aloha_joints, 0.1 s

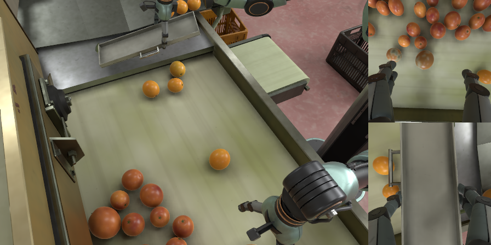R joints 53 33 55 15 -103 83, 615 -552 170, 10 -12 -99, -24 -97 10, 103, tips 0 -60 147, 12 60 147, -12 60 147. L joints 61 0 56 0 -108 90, 702 237 209, 16 0 -99, 0 -100 0, 126, tips 0 75 145, 12 -74 147, -12 -74 147. Torso joints 735. Camera 923 312 874, -24 -52 -82, -91 42 0
[1.068, 0.001, 0.976, 0.002, -1.880, 1.571, 1.00, 0.000, 0.075, 0.145, 0.012, -0.074, 0.147, -0.012, -0.074, 0.147, 0.929, 0.570, 0.954, 0.270, -1.802, 1.443, 0.82, 0.000, -0.060, 0.147, 0.012, 0.060, 0.147, -0.012, 0.060, 0.147, 0.735]

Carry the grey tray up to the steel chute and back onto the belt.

[1.068, 0.001, 0.976, 0.001, -1.881, 1.570, 1.00, 0.000, 0.075, 0.145, 0.012, -0.074, 0.147, -0.012, -0.074, 0.147, 0.982, 0.633, 0.839, 0.284, -1.798, 1.434, 0.70, 0.000, -0.023, 0.145, 0.012, 0.025, 0.146, -0.012, 0.031, 0.148, 0.735]
